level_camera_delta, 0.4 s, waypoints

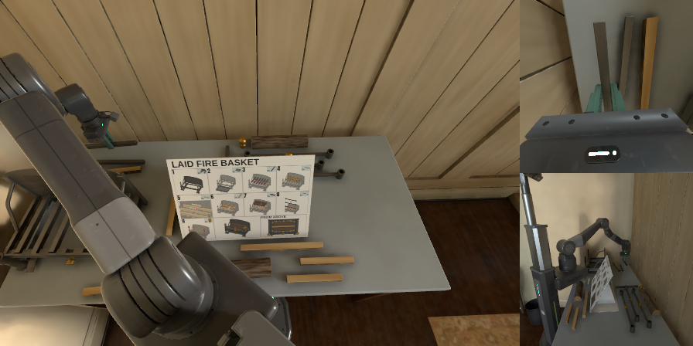R -588 734 623, 0 100 0, 11 0 -99, 15. Base. Camera 810, 0 83 55, 100 0 0

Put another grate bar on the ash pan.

R473374439500454500485 B500500500
